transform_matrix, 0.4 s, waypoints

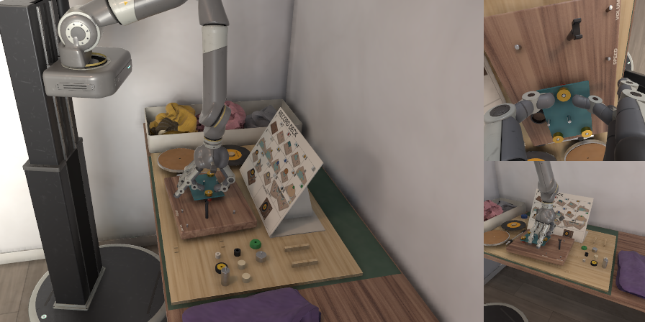R 454 -92 93, -7 -1 -100, -99 -12 7, 29, tips 0 -29 158, 30 104 173, 0 23 160, -30 97 175. Base. Camera 602 -1379 959, -3 87 -50, 100 5 3
matrix: 0.122 -0.990 -0.074 0.454 -0.992 -0.122 -0.008 -0.092 -0.001 0.074 -0.997 0.093; gripper: 0.029; thumb: 0.000 -0.029 0.158; index: 0.030 0.104 0.173; middle: 0.000 0.023 0.160; ring: -0.030 0.097 0.175
base: 0.000 0.000 0.000

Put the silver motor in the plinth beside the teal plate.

matrix: 0.124 -0.989 -0.076 0.477 -0.992 -0.123 -0.007 -0.120 -0.002 0.076 -0.997 0.103; thumb: 0.000 -0.027 0.157; index: 0.030 0.124 0.157; middle: 0.000 0.024 0.159; ring: -0.030 0.122 0.160
